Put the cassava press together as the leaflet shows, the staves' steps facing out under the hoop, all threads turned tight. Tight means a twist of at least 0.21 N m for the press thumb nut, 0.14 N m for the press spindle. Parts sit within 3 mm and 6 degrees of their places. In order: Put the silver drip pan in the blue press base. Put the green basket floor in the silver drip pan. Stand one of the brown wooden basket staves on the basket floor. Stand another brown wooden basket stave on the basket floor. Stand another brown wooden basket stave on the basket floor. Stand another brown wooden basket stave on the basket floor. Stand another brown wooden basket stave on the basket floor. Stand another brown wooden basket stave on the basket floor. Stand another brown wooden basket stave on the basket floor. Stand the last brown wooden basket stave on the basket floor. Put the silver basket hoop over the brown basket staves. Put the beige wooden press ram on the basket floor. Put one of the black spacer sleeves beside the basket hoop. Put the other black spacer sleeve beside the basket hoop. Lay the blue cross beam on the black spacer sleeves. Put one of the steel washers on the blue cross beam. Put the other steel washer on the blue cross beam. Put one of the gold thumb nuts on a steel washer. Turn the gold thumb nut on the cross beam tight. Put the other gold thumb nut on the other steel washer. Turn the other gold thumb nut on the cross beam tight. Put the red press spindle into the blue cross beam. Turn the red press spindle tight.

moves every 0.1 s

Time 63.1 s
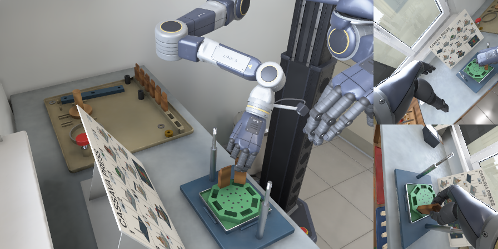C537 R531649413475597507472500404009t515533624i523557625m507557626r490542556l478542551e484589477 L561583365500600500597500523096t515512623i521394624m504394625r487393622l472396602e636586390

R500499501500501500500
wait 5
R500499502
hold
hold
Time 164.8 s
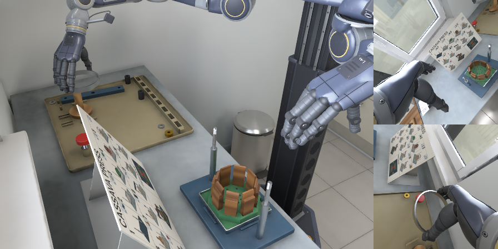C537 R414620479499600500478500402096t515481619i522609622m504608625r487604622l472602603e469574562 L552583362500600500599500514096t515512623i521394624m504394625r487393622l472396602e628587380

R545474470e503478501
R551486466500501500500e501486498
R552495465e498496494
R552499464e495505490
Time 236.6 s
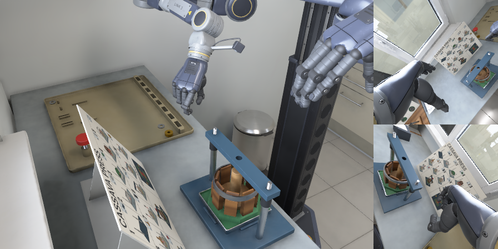C537 R498628448500600499459499409023t516520607i517573607m506544574r490540566l479539560e463571538 L552563361500600500599500514096t515512623i521394624m504394625r487393622l472396602e627568380

R471512552500482500500i500498500r500500499e519513588
R472521549500483500500t501506499i501494499m500500497r500500498l501500498e527514579
R475530544500484500500t500501500i500498500m500500501r500500499l501500500e530517564
R477538539500485501500i500501501m500500501r500500501e528517548
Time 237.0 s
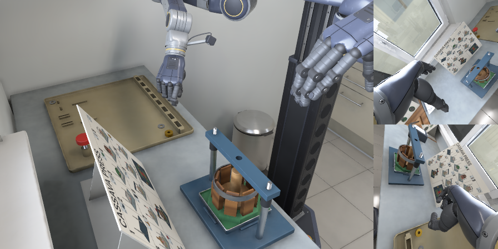C537 R486637469500600499484499401016t517525606i517568607m506544572r490540565l479539558e474577572 L552563362500600500599500514096t515512623i521394624m504394625r487393622l472396602e627568380

R478542537500486501500
R479543536500486500500l500500501
R480543536500486500500i500501500
R480543535500487501500
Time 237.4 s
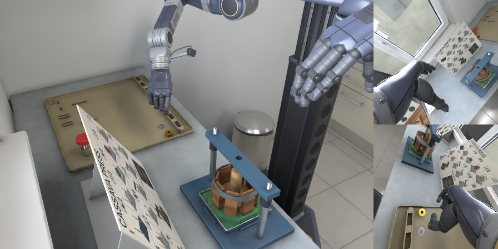C537 R477656485501600498505498400020t516523606i517571608m506544574r490540566l479539560e485587586 L552563362500600500599500514096t515512623i521394624m504394625r487393622l472396602e627568380

R483539531500488501500
R487533525500490501500
R492527516500493501500e507517501
R497521507e501511497
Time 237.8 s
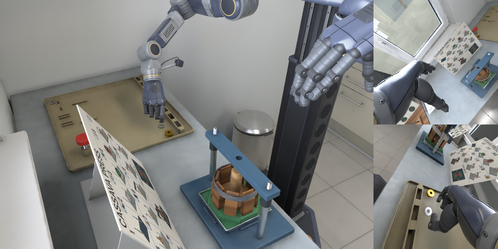C537 R470671495501600497519497402020t516523606i517571608m506544574r490540566l479539560e492599589 L552563362500600500599500514096t515512623i521394624m504394625r487393622l472396602e627568380

R499513502e499507496
R500505501
R501501501
hold
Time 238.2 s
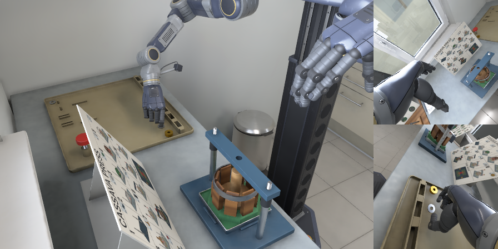C537 R470675496500600498519498402020t516523606i517571608m506544574r490540566l479539560e492601589 L552563362500600500599500514096t515512623i521394624m504394625r487393622l472396602e627568380

hold
hold
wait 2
R501499499
hold
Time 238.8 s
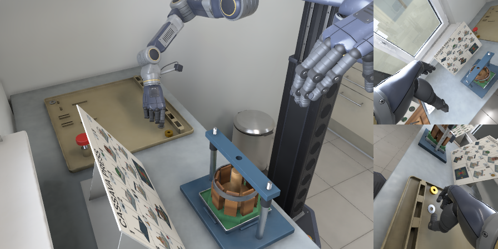C537 R470675495500600498519498402020t516523606i517571608m506544574r490540566l479539560e492601589 L552563362500600500599500514096t515512623i521394624m504394625r487393622l472396602e627568380

R500500500
hold
hold
R502504500
R502509500
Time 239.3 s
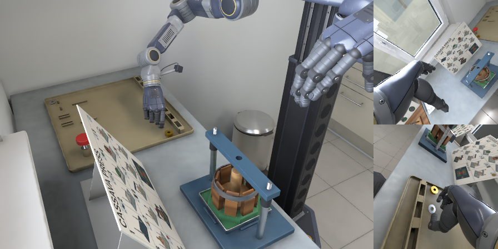C537 R470676495500600498519498402020t516523606i517571608m506544574r490540566l479539560e492601588 L552563362500600500599500514096t515512623i521394624m504394625r487393622l472396602e627568380

R502512501
R501512501
R501507501
hold
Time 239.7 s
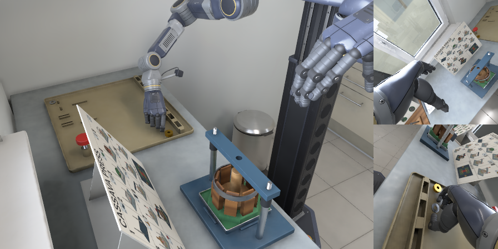C537 R471680495500600498519498402020t516523606i517571608m506544574r490540566l479539560e492604588 L552563362500600500599500514096t515512623i521394624m504394625r487393622l472396602e627568380

Rt501504500i500496500
Rt501505500i500495500
Ri501495500
Ri501495500
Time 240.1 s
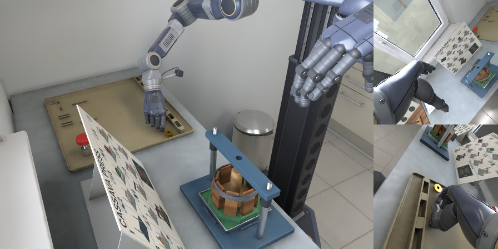C537 R471680495500600498519498402013t517527606i518566608m506544574r490540566l479539560e492604588 L552563362500600500599500514096t515512623i521394624m504394625r487393622l472396602e627568380

Ri500495500
Rt500501500i500495500
Rt500498500i500499500
Rt500501499i500498498m500500499r500500499l500500499
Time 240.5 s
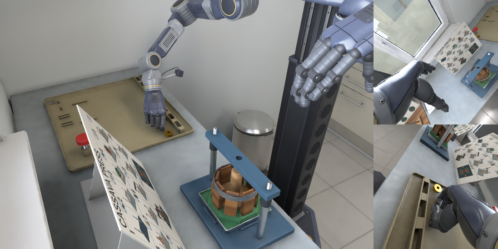C537 R471680495500600498519498402012t517527606i518563608m506543574r490540566l479539560e492604588 L552563362500600500599500514096t515512623i521394624m504394625r487393622l472396602e627568380

Rt500503499i501497498m500500497r500500497l500500497
Rt501505499i501495498
Rt500504499m500500497r500500497l501500497
Ri501494498m500500497r500500497l501501498
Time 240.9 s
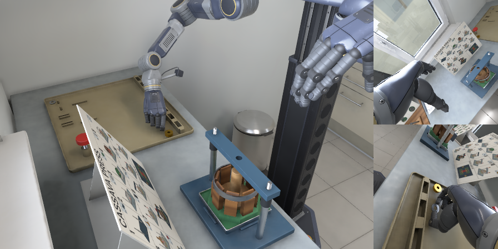C537 R471680495500600498519498402011t518528607i518564608m506544570r490540562l479539556e492604588 L552563362500600500599500514096t515512623i521394624m504394625r487393622l472396602e627568380

Rm500500497l501501498
R500499500m500500497r500500497l500500498
R500491500
R502481498m500500497r500501497l500500498e496488502
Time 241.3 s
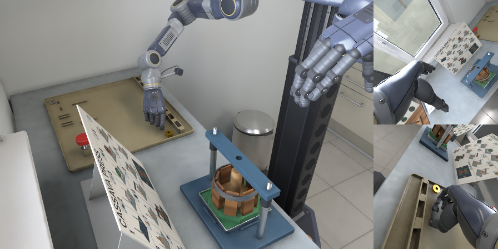C537 R470677495500600498519498402011t518528607i518564608m506544567r490540559l479540554e492603588 L552563362500600500599500514096t515512623i521394624m504394625r487393622l472396602e627568380

R508470489e490481499
R513462478499498500500m500500497r500501498l500501498e483478493
R518457470
R521454465500498499500m500501498r499501499
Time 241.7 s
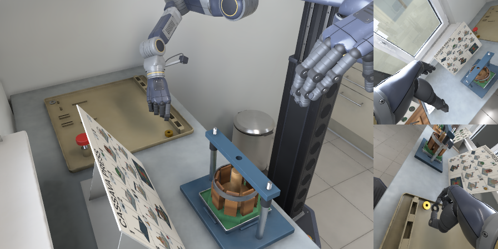C537 R477660485500600497521497402011t518528607i518564608m506544564r490541557l478541552e486594585 L552563362500600500599500514096t515512623i521394624m504394625r487393622l472396602e627568380

R522453463500497499500e471472473
R522454463500497500500
R522454463500497500500r500501499l500501499
R522454463499497500500
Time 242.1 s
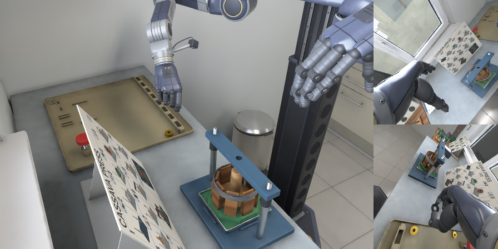C537 R486640468501600498526498404011t518528607i518564608m506545563r490542556l478542551e474581572 L552563362500600500599500514096t515512623i521394624m504394625r487393622l472396602e627568380

R524457461499497500500e479473458
R525462458500497500500e480473452
R527470453500497500500e483478444
R529478450499497500500e488482439
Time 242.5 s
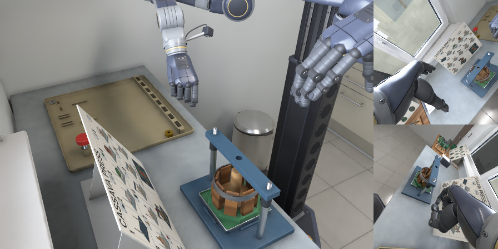C537 R498625448500600498531498405011t518528607i518564608m506545563r490542556l478542551e465570551 L552563362500600500599500514096t515512623i521394624m504394625r487393622l472396602e627568380

R531487448499496500500e493488436
R531493447499496500500e499493433
R532497447499496500500e504498435
R531499447499496500500e510501436
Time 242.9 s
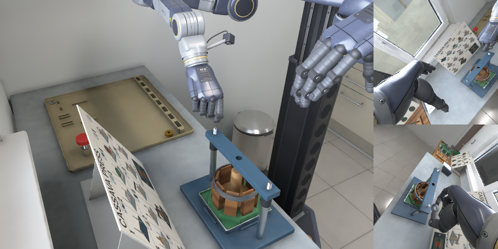C537 R512622424501600498537498407011t518528607i518564608m506545563r490542556l478542551e465566522 L552563361500600500599500514096t515512623i521394624m504394625r487393622l472396602e627567380

R531501447499496500500e515505439
R531501447499496500500e521507440
R531500447499496500500e526508443
R530500447499496500500e531509446
